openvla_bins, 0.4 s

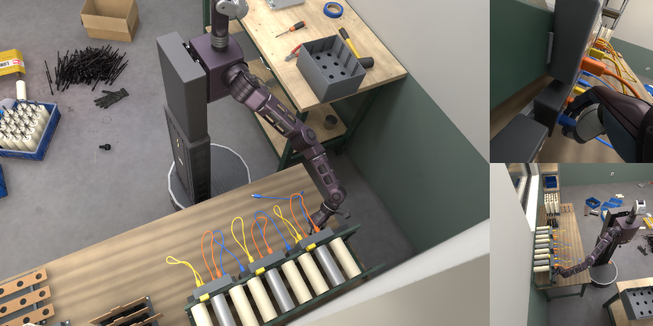R 305 301 1490, 10 77 63, -91 33 -27, 13, tips 9 26 104, 20 52 106, 5 52 106, -8 36 47, -19 35 43. Base. Camera 2232, 8 -48 -87

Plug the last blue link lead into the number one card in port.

128 101 113 127 131 133 72 130 126 128 128 132 127 128 132 127 128 126 131 128 127 131 128 128 128
